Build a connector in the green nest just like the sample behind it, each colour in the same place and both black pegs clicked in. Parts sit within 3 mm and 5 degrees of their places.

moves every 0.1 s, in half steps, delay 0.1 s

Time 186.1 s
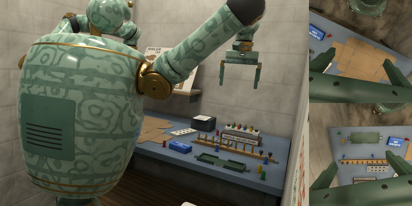C510 R580522474501600500405501533110e554466407 L472531520500600500405500532110e404469540

hold
B502501501
B505503503
B510505505
L499500502 B516508508
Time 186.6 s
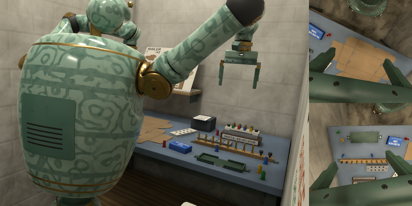C510 R579522478501600500405501532110e554466410 L471531522500600500405500531110e402469542

R499500502 B520511510
B523512512
B525513513
B526514514
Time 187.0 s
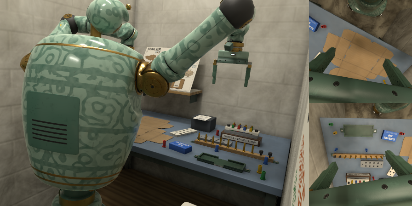C510 R576522494501600500404501528110e553466425 L466531535500600500404500528110e397469552

B526514514
B525514513
B522512512
B519510510
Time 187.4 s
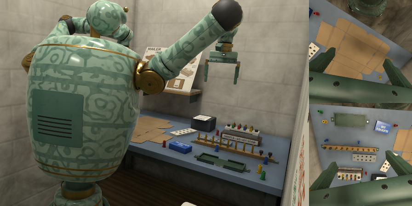C510 R571522512501600500403501524110e551466442 L460531548500600500403500524110e390469562

B515508508
B510505505
B505502502
hold
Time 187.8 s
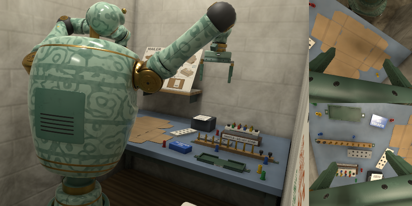C510 R569522519501600500403501523110e550466449 L457531554500600500402500522110e387469566

hold
hold
hold
R505522511500484500500e534536504
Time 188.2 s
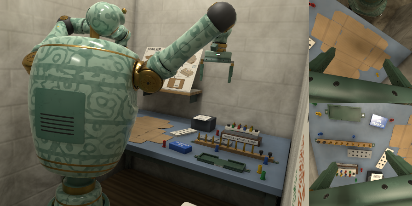C510 R569522519501600500403501523110e550466449 L457531553500600500402500522110e387469566

R514546521500466500500e563564513
R523566531500452500500e568574524
R523576540500446500466e564580533
R521580542500442500500
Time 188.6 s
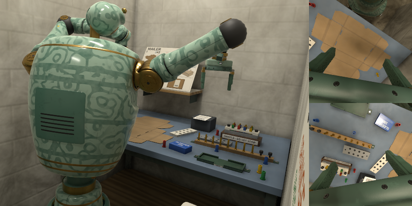C510 R574535525500600500401500490102e564482454 L458531553500600500402500522110e387469566

R523582542500440500500
R525582539502440500500
R525582539502440500500
R523582542502442500500
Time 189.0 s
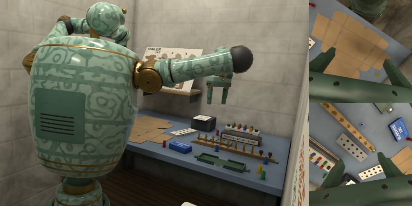C510 R579554534500600500415500447076e574503462 L458531553500600500402500522110e387469566

R523582542501442498500
R522584538501444498500
R519584532501450498500
R512572522500470498500
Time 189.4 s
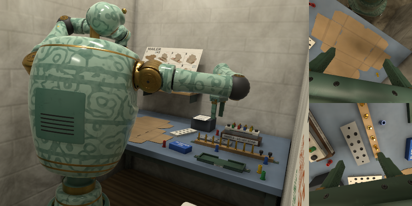C510 R584572543499600500444500417076e577527471 L458531553500600500402500522110e387469566

R506556509500490498500
R502530501
hold
R500500500
